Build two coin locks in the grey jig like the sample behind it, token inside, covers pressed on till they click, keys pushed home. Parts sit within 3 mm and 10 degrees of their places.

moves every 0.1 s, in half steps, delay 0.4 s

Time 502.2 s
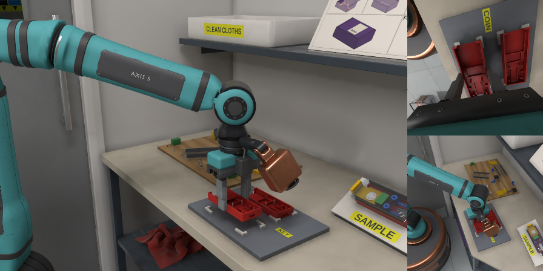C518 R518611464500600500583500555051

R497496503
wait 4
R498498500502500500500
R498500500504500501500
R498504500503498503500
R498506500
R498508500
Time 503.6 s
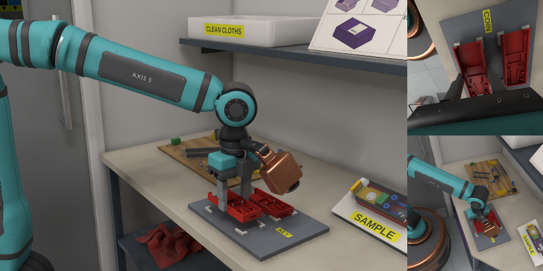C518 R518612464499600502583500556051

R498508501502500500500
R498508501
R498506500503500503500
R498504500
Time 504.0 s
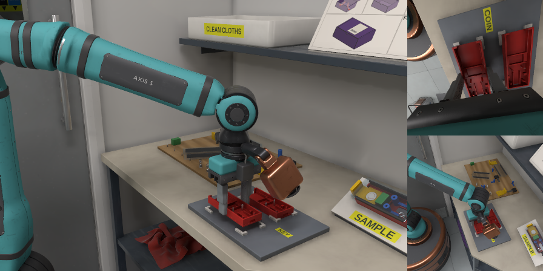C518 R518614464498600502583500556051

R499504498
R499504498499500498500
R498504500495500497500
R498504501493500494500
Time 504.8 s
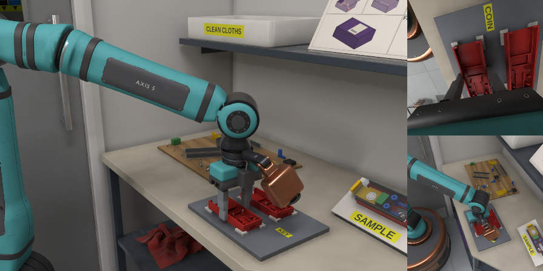C518 R518617463498600502583500556051

R498498500500500500510
R498498500500500500509
hold
hold
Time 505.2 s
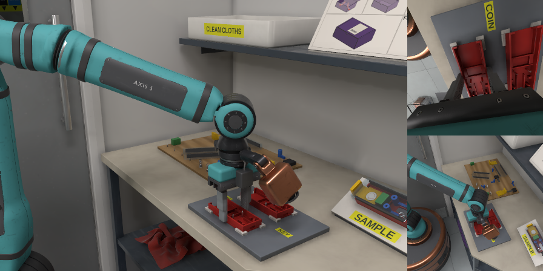C518 R518618464500600500583500556051

R498496501
R498490501
R498480501
R498466501
R499458506500498500500
R500464525500492498500
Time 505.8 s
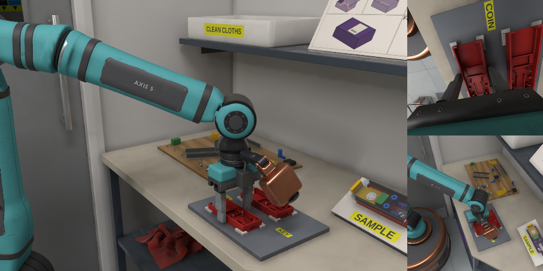C518 R518618464500600500583500556060

R503478548500482498500
R504490583500468498500
R508494611501458496465
R511496632503450497500
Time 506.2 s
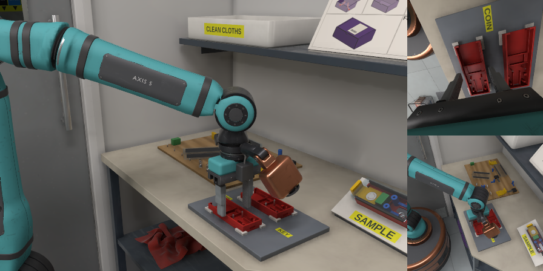C518 R518612464500600500583500556060

R510496643503446495500
R511496647503446495500
R511494647501446494500
R511494647501444494500
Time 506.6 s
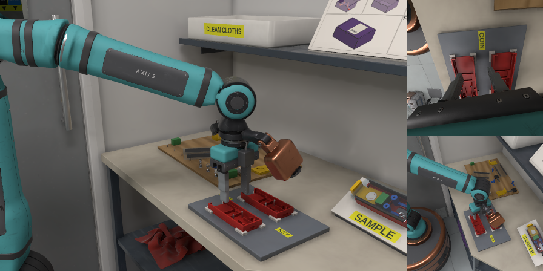C518 R520610480502600500569499572034

R511496647501444494500
R511498647503444495500
R511498647503446495500
R513498647501446494500
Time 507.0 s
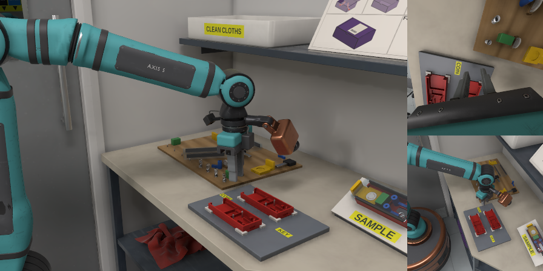C518 R522610506504600501541497591025

R512498643501446494500
R510502628501452494500
R509506605501460494500
R505506571501474496500
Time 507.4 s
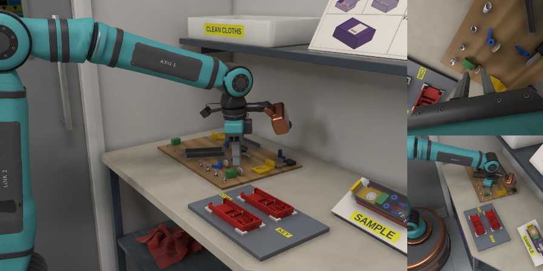C518 R525610532506600504507496600025

R503504540500484498500
R500500516
hold
hold
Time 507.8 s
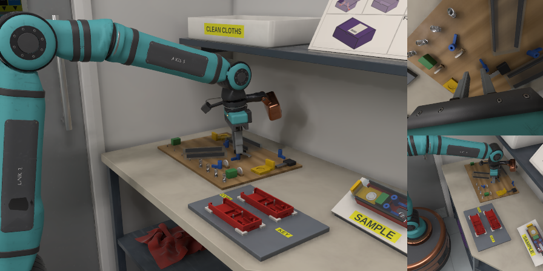C518 R527611554509600505478497598025

hold
hold
hold
R499498498
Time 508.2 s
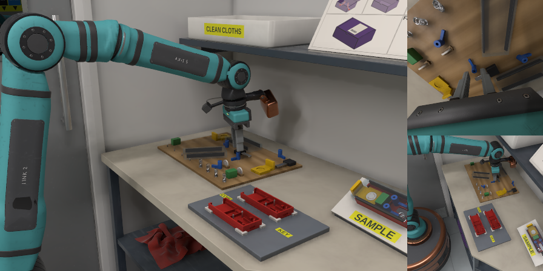C518 R527611558509599506474497596025

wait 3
R499500498500500502500
R499504498497500505500
R499512498493500511500
R499516498491500512500
R500518498493500511500
R499514498494500507500
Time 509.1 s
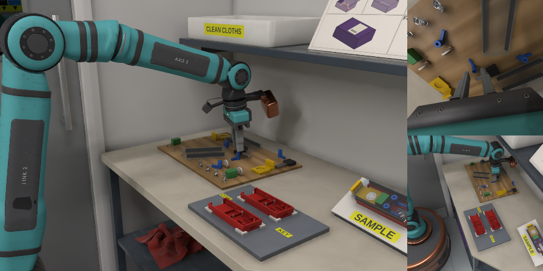C518 R527612558507600505474497596025

R498508500
R498504500
hold
R498498500500500500483
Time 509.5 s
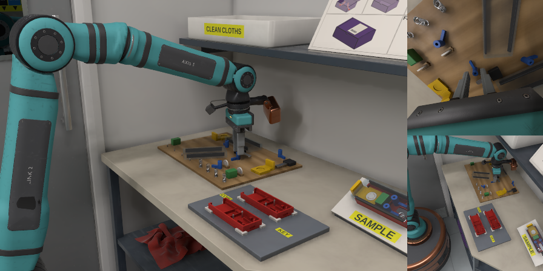C518 R528615557501600501474500597025

R498498500
hold
hold
hold
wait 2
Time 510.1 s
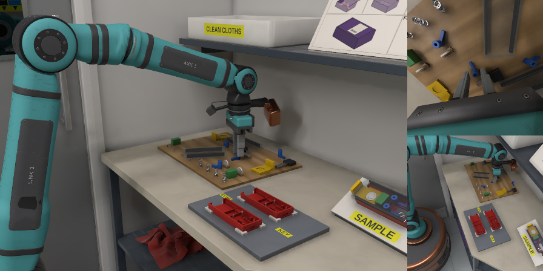C518 R527616558500600500474500597025

R498498500500500500496
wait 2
R498490500501500496500
R498480500502500490500
R495460497504500476500
R493446494507498465500
R494446482505490464500
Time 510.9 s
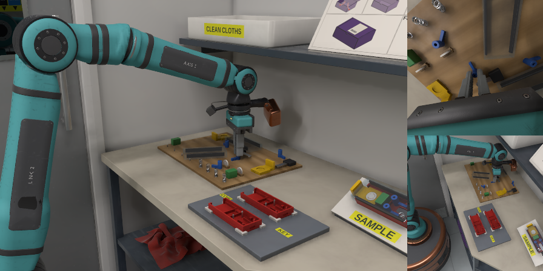C518 R527616558500600500474500597011

R501458463500478473500
R513474429493460488500
R521478396488442499500
R526480368484428508500
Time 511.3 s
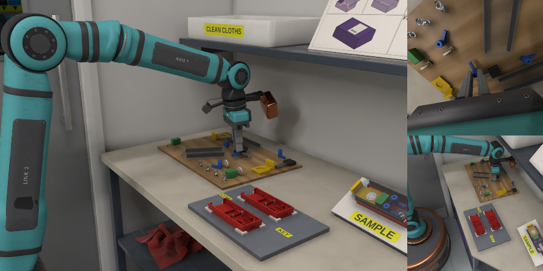C518 R527609557515599502473502596011

R528482354483420510500
R529488349483416510500
R529494349483416510500
R527500348485414511500
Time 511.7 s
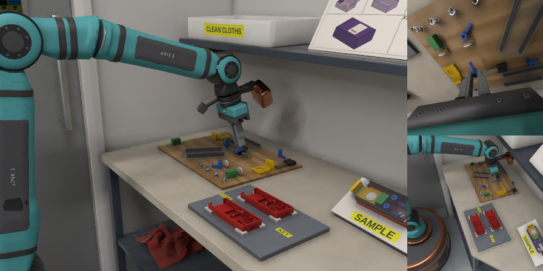C518 R529604543521598504448508585011

R529508349485414513500
R529514349488414514500
R528520352491416512500
R524520368493426511500
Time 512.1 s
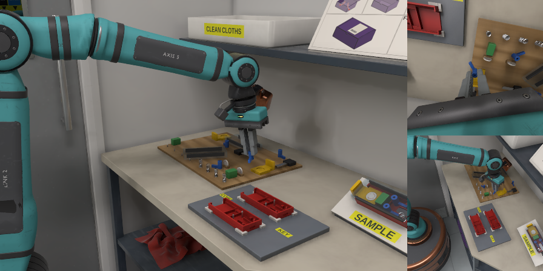C518 R535602516513599503412510547011

R520518392494438509500
R514512427494458507500
R508506459497476505500
R502500484498490501500
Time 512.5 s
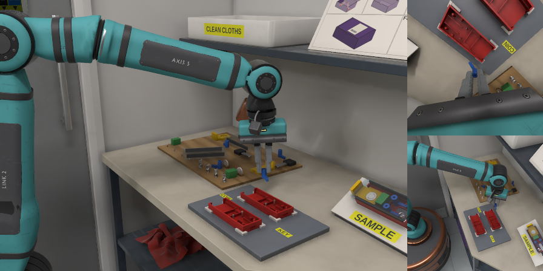C518 R540605489505600502400505494011

R499498496
hold
hold
hold
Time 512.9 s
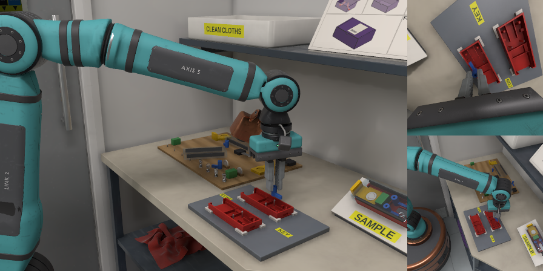C518 R543608476500600501405500469011

hold
hold
R497496503
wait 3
R496498499500498500500
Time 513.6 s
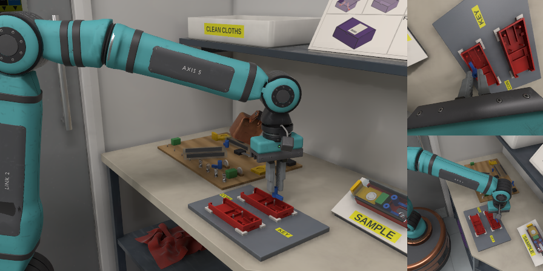C518 R543608476500600500405500469011

R496500499
R496504499500496500500
R498506500
R498508501
R498508501
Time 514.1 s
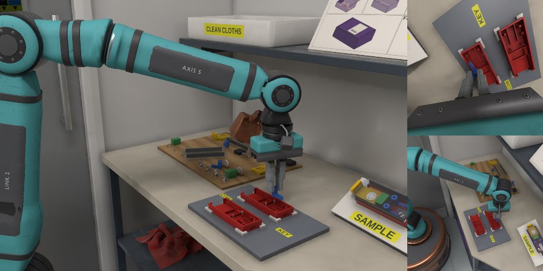C518 R542608476500600500405500468011

R498508501
R498508500
R498510500
R498510500
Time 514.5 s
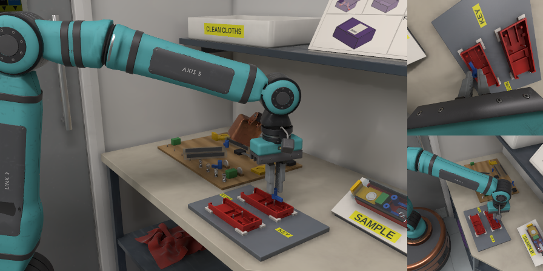C518 R542610476500600500406500467011

R498510501
R498508501
R498508501
hold
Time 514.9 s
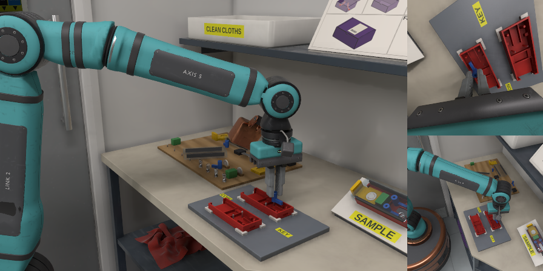C518 R542612476500600500406500467011

R498502500
hold
hold
R496498501500500500510
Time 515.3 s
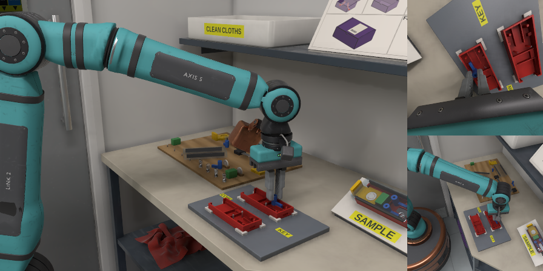C518 R542614476500600500406500467011

R496498501500500500506
hold
hold
R498492500
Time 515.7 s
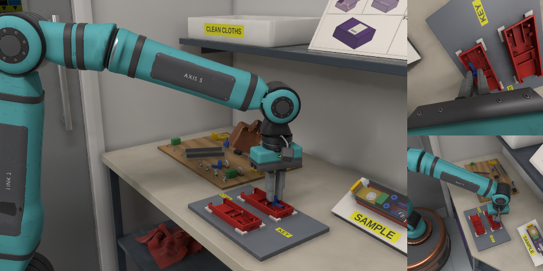C518 R542614476500600500406500467021

R498486500
R498476501
R497470505500502500500
R489472518500512500500
R480482538500528500500
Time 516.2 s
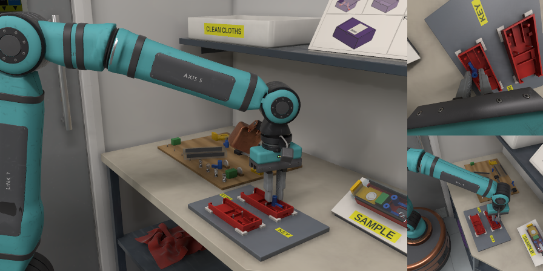C518 R542614476500600500406500467017

R465492568500548500507
R451496597500566500500
R440498617500580500500
R436500626500588500500
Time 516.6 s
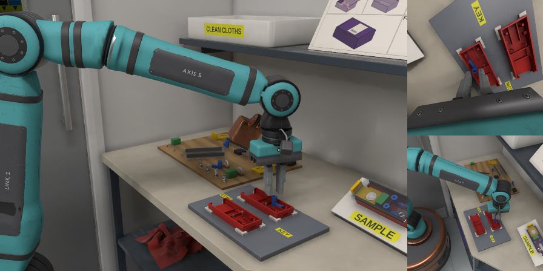C518 R542609478500600500404500471017

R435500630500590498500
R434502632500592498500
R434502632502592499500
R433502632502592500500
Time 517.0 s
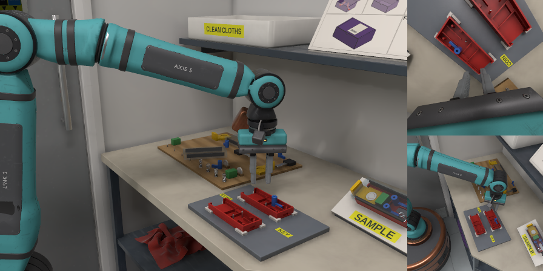C518 R533609496500600500401500513024

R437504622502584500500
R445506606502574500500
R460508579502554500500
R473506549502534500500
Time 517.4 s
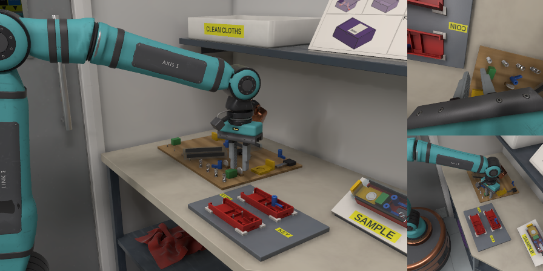C518 R522610520500600499424501565024

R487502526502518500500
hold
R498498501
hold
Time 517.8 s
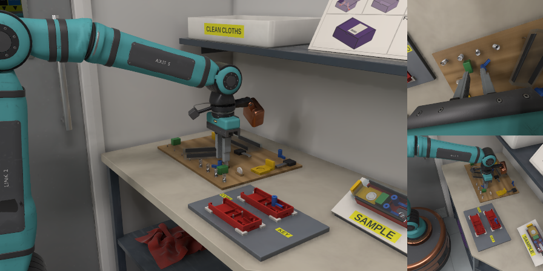C518 R513611538500600499459500591024

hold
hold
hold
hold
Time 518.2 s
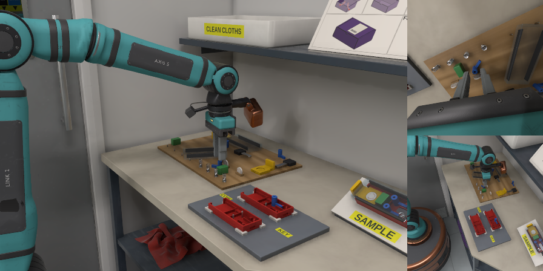C518 R512612540500600500464500593024

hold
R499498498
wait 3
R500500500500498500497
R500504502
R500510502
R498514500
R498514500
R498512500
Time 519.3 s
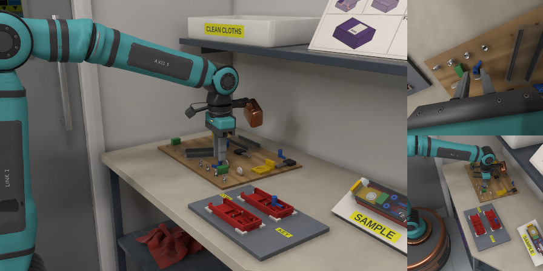C518 R512612539500600500463500593021

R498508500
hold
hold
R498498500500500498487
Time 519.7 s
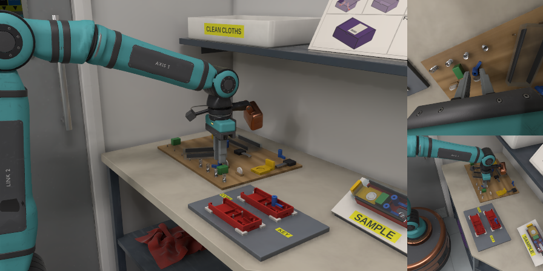C518 R512615540500600500462500593021

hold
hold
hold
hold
